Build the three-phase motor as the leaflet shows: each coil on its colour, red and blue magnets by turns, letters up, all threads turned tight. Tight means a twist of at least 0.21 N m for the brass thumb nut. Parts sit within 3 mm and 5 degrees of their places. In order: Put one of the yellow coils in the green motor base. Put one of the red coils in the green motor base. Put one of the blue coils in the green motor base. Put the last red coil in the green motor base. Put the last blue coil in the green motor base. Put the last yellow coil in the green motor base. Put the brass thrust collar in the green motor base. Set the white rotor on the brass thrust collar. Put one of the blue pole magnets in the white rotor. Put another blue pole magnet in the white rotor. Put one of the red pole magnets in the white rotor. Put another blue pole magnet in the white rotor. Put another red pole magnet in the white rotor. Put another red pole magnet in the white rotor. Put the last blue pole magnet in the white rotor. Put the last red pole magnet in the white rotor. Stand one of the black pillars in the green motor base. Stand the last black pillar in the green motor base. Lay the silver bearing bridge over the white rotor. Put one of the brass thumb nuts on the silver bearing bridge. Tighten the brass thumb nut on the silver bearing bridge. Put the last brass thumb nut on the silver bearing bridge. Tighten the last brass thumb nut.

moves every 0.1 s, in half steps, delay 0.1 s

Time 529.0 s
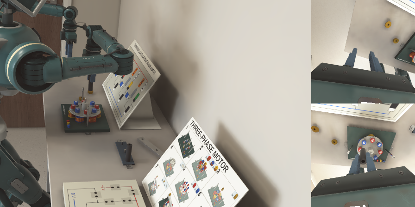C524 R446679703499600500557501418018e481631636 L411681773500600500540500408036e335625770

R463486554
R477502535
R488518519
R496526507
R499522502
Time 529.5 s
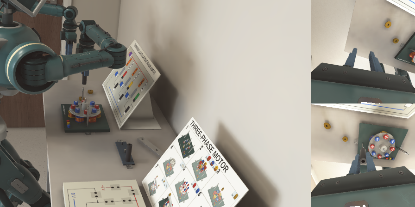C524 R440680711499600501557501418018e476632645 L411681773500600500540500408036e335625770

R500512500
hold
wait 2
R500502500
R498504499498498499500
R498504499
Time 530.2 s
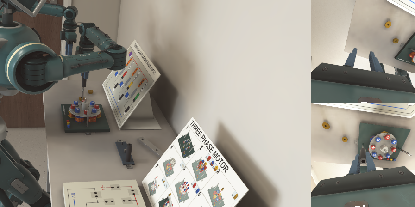C524 R440682711499600501557501418018e476633645 L411681773500600500540500408036e335625770

R498504499
R500506500
R500508500
R500510500
R498510499
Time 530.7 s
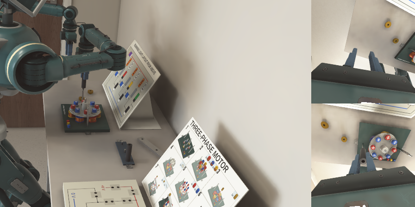C524 R440684711499600500558501418018e476634645 L411681773500600500540500408036e335625770

R500510500
R500510500
R500508500
R500504500
hold
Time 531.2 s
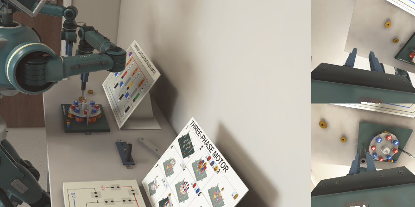C524 R440686711499600500558500418018e476635645 L411681773500600500540500408036e335625770

hold
R500512500
R500524500
R500536500
R498542499
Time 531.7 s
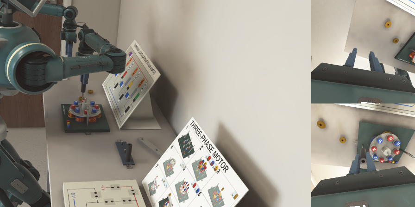C524 R440691711499600500558500418018e476637645 L411681773500600500540500408036e335625770

R498544499e500516500
R498546499
R500544500
R500544500
R500536500
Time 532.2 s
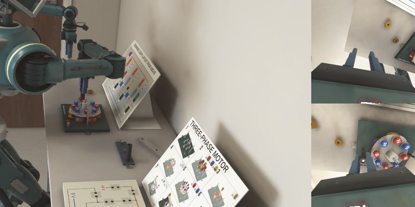C524 R440703711500600500558500418018e476643645 L411681773500600500540500408036e335625770

R500528500
R500520500
R500512500
R500506500
hold
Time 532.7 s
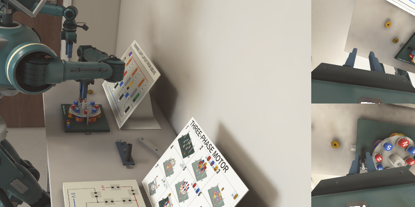C524 R440707711500600500558500418018e476645645 L411681773500600500540500408036e335625770

hold
R500500500
hold
hold
hold
R500500500500500500510
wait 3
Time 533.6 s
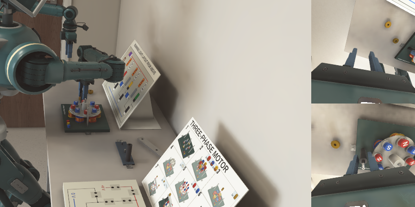C524 R440707711500600500558500418028e476645645 L411681773500600500540500408036e335625770

R500496500
R500482500
R498464499
R500440500
R502424499
R507420490
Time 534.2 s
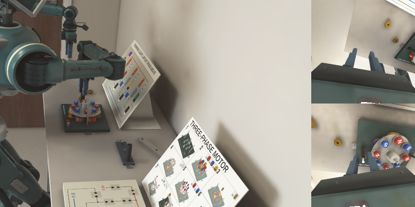C524 R440698711500600500558501418028e477640645 L411681773500600500540500408036e335625770

R514432473
R531458447e531476447
R542482425e540484422
R551496409
R554502406
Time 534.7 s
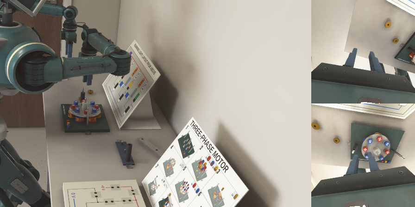C524 R447685699500600501558501418028e485634629 L411681773500600500540500408036e335625770

R555504402
R555504402
R555504402499500502500
R555504402499500502508
R555506402
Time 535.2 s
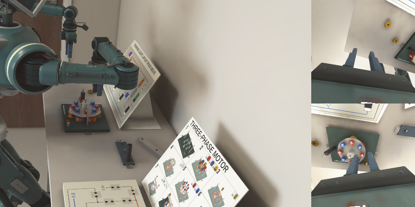C524 R462686673499600501558502418029e490637599 L411681773500600500540500408036e335625770

R555504402e484500387
R554504404e475498390
R554504404e467500390
R555504402
R555502402
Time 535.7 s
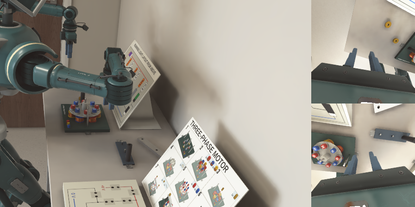C524 R478687647499600502558502418036e483637568 L411681773500600500540500408036e335625770

R552504403498502501500
R554504404
R554502404
R553502409
R545504420
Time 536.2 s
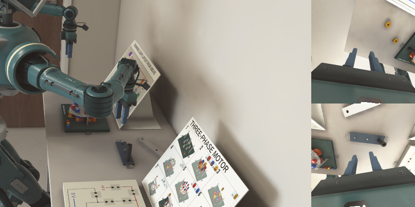C524 R493688621499600501557501418036e469638548 L411681773500600500540500408036e335625770

R536514436500500500500
R522530461
R510540482
R504536495
R501524498
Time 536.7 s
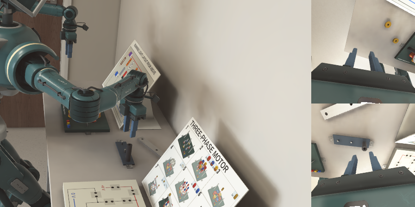C524 R500695609499600501557501418036e464639543 L411681773500600500540500408036e335625770

hold
hold
hold
R504508501
R508520500
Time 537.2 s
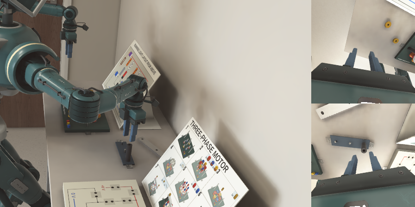C524 R500697609499600501557501418036e464639543 L411681773500600500540500408036e335625770

R508532500
R506540500
R502542499
R500538500
R500530500
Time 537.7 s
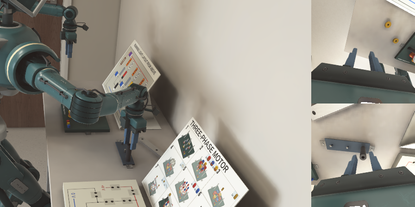C524 R501707609499600501557501418036e466640544 L411681773500600500540500408036e335625770

R500520500
R500510500
hold
hold
R500500500500500500464
hold
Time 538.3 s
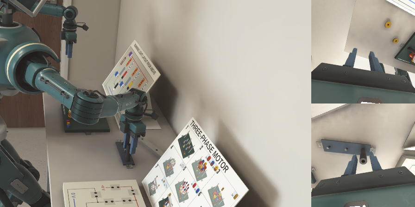C524 R502710609499600501557501418035e466641544 L411681773500600500540500408036e335625770

hold
hold
hold
hold
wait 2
R500488500
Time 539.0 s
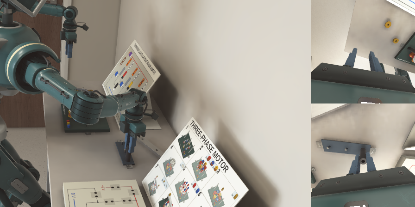C524 R502710609499600501557501418018e466641544 L411681773500600500540500408036e335625770

R500474500
R500462500
R499456502
R490458512
R477464527
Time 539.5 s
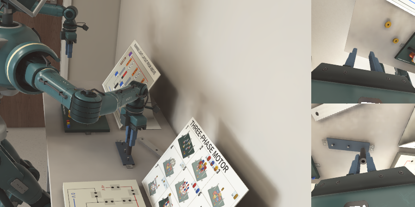C524 R501701610499600501557501418018e465639544 L411681773500600500540500408036e335625770

R461468547
R447470563
R439470571e537494536 Le500502500
R436468573500500500500e540490546
R436468574e546492554
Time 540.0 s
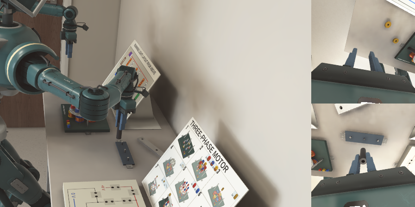C524 R487692626500600501557501418018e473638552 L411681773500600500540500408036e335625770

R436470574e545492566
R437470575
R436468574500500500500
R435468576
R437470575
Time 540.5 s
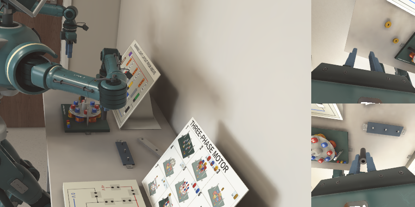C524 R469684646499600500557501418018e485636573 L411681773500600500540500408036e335625770

R438470573e530474595
R441470570e522470594
R451476558e512478583
R462484543e506486564
R477504527e504498537
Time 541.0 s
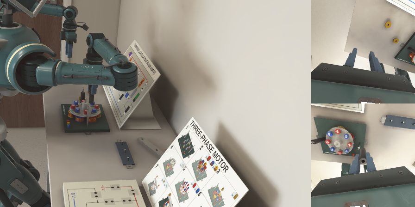C524 R454677662499600500557501418018e490630596 L411681773500600500540500408036e335625770

R489518515e502508520
R494526505e502516509
R498522501
R500512500
R500504500501500498500
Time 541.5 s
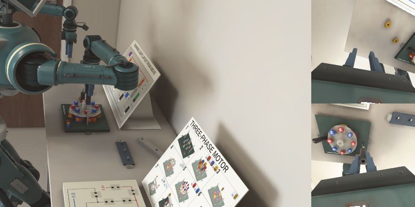C524 R452682664499600500557501418018e490632599 L411681773500600500540500408036e335625770

hold
hold
hold
R504500499
R506502500
R506504500
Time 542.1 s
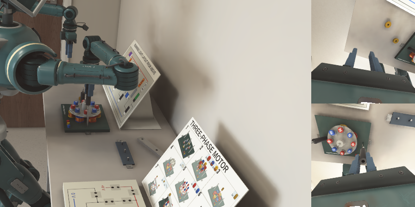C524 R453682664500600501557501418018e490633598 L411681773500600500540500408036e335625770

R502506501
R500508500
R498510499
R500510500
R500510500
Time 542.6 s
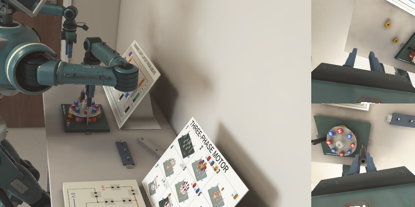C524 R453684664499600501557501418018e490634598 L411681773500600500540500408036e335625770

R500510500
R500510500
R500506500
R500502500
hold
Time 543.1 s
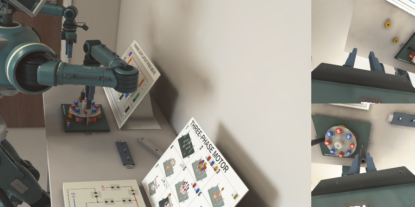C524 R453686664500600500557501418018e490635598 L411681773500600500540500408036e335625770

hold
R500512500
R500524500
R500534500
R500542500
R498546499502498501500
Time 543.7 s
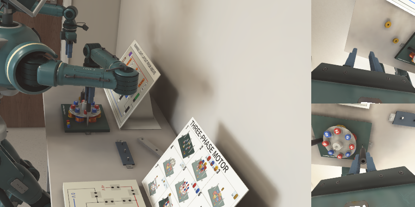C524 R453692664499600500557501418018e490638598 L411681773500600500540500408036e335625770

R498546499
R500544500
R500542500
R498536499
R498528499
